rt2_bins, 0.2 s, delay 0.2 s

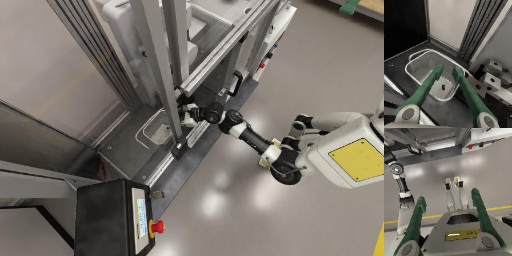R 356 59 1333, -3 0 -100, 0 -100 0, 124. L 730 547 874, 77 45 -45, 50 -86 0, 26. Camera 401 762 1661, 23 -29 -93, -80 -60 -1

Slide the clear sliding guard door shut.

0 128 128 128 128 128 128 0 125 126 129 128 128 126 201
